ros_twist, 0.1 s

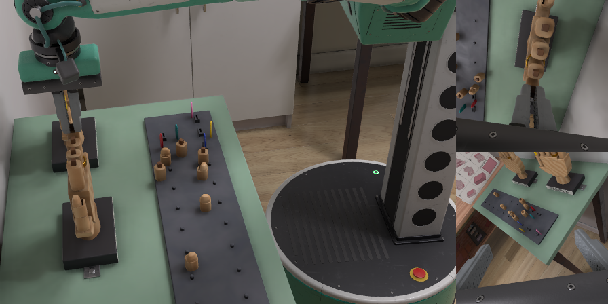R 457 8 261, 31 77 -55, 75 -56 -36, 110. L 679 475 198, 0 0 -100, 99 11 0, 6. Base. Camera 515 1314 787, -7 -78 -62, -100 9 0

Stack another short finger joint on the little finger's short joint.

right_twist: {linear: {x: 0.000, y: 0.000, z: 0.000}, angular: {x: 0.00, y: 0.00, z: 0.00}}
right_gripper: {position: 0.110}
left_twist: {linear: {x: 0.000, y: 0.000, z: 0.000}, angular: {x: 0.00, y: 0.00, z: 0.00}}
left_gripper: {position: 0.021}
cmd_vel: {linear: {x: 0.000, y: 0.000}, angular: {z: 0.00}}
